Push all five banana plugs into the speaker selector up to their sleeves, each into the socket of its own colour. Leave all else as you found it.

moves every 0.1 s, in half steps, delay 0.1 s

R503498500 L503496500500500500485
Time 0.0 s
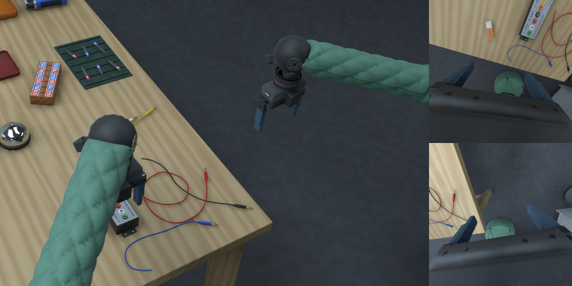C545 R571763544500600500579500562110e696725534 L477749446500600500579500562110e469711321

L508498506502502501500
L515500517505506504471
L526506535508512506500
L538514552511516509487
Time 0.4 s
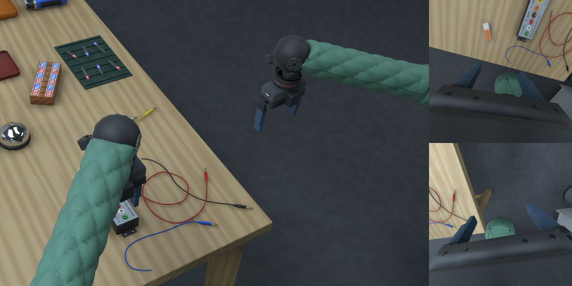C545 R571763544500600500579500562110e696725534 L479749449498600502580500559081e469711322

L551524568515520510500e500506558
L558530579515520510489e501506567
L560534585514518508500e502508578
L563536588514516508489e503514584
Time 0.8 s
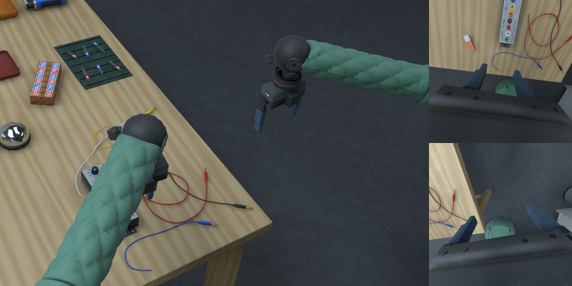C545 R571763544500600500579500562110e696726534 L489755464493599512588500548057e469712331

L560536585513516506500e506516583
L560538585513516506490e507520582
L558536584513514506500e510520584
L560540585513514506490e511522583
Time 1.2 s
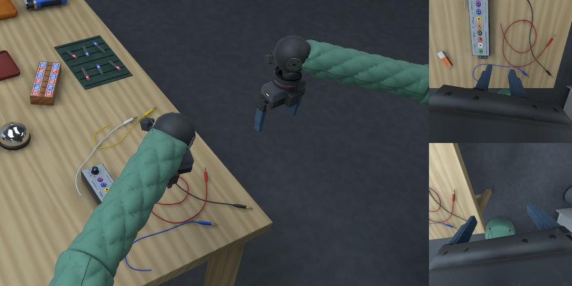C545 R571763544500600500579500562110e696726534 L501763482491597522593501538036e470713346

L558540584513514503500e514526585
L558542584513514503496e516532584
L555542582515514504500e518532580
L557544580515516504500e519536579
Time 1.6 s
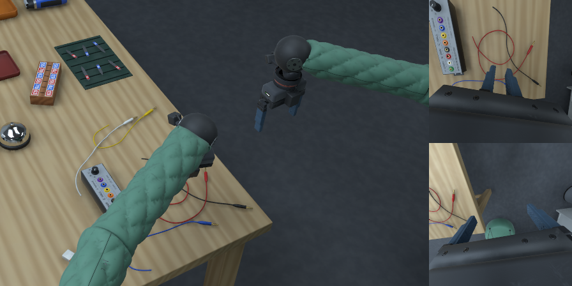C545 R571763544500600500579500562110e696725534 L513773500491595531596500528022e473717362

L557546580515518504500e522536579
L554548580518518504500
L548548571519518502500
L538544555517518501500
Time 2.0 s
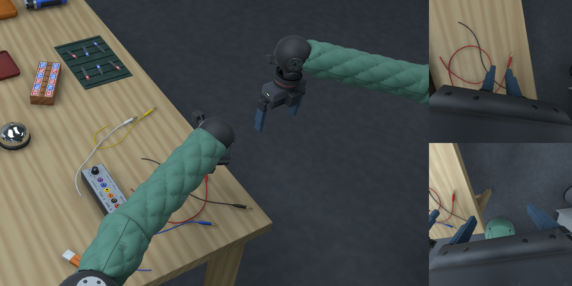C545 R571763544500600500579500562110e696726534 L525783517493591542599500516022e477723376

L526536538514514501500
L512528520509508502500
L505514507504504501500e504518514
Le504508511
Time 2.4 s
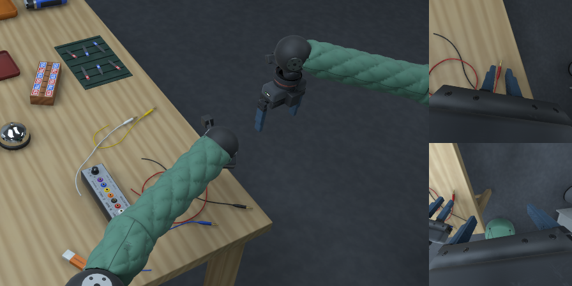C545 R571763544500600500579500562110e696725534 L530791524496587549600500507022e479730382

L500498497
hold
R500496497
hold
hold
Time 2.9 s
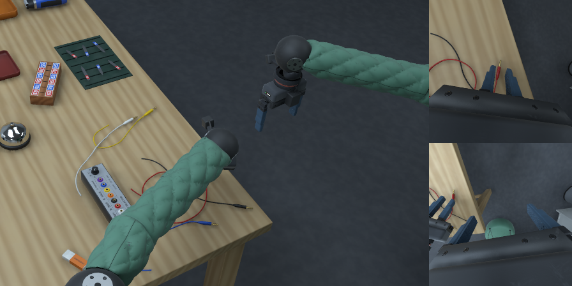C545 R571763544500600500579500562110e696725534 L530791524497587550600500507022e479730382

hold
hold
hold
L501494496
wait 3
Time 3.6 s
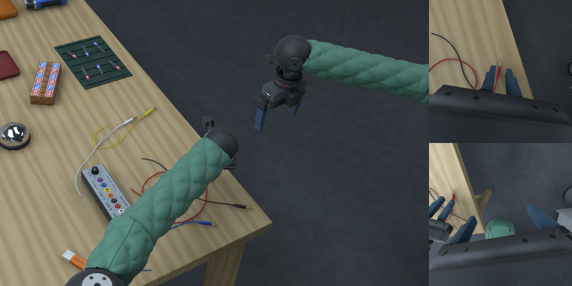C545 R571763544500600500579500562110e696725534 L530791524497587550600500507022e479730382

L498510496
L498524496
L498532496
L498526499
L501518498
